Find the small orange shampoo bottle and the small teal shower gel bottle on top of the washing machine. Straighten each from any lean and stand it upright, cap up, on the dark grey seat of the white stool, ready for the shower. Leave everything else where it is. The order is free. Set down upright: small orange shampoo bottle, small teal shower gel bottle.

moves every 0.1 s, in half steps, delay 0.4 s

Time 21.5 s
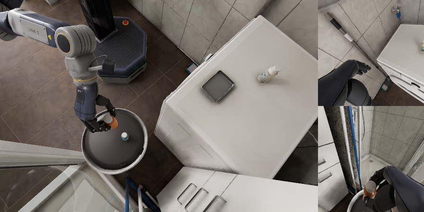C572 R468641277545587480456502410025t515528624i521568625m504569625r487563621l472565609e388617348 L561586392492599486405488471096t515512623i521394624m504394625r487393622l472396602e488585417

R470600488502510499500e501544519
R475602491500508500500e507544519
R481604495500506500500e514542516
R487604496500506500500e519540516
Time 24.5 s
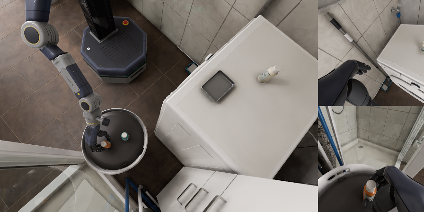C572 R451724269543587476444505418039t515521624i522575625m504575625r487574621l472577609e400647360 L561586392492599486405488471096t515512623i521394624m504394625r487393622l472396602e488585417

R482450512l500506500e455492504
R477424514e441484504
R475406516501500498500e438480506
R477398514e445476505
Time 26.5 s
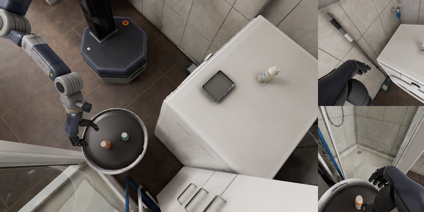C572 R443689273543587476443506418055t514512624i522582625m504582625r487582621l472585610e379639362 L561586392492599486405488471096t515512623i521394624m504394625r487393622l472396602e489585417

hold
hold
hold
hold
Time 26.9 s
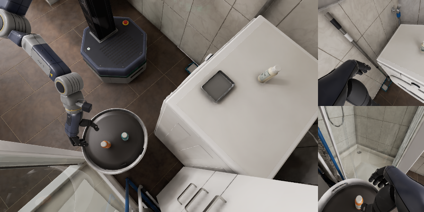C572 R443689273543587476443506418055t514512624i522582625m504582625r487582621l472585610e379639362 L561586392492599486405488471096t515512623i521394624m504394625r487393622l472396602e489585417

done
